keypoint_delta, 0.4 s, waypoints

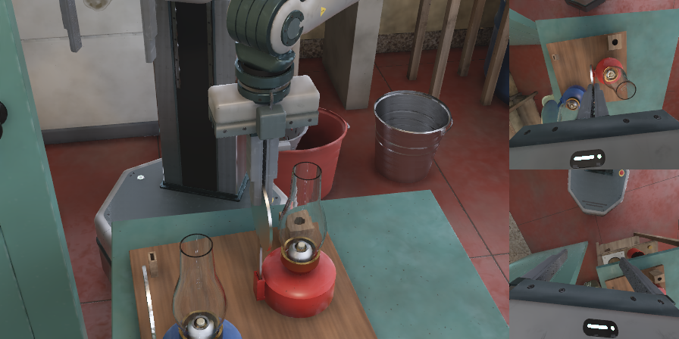R -238 569 1041, 0 100 0, 97 0 -24, 128. L 18 595 690, 0 100 0, 97 0 24, 3. Camera 1604, 1 63 78, 100 -2 0

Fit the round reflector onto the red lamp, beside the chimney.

R500500500500500500500500500 L501511500494501498503501500
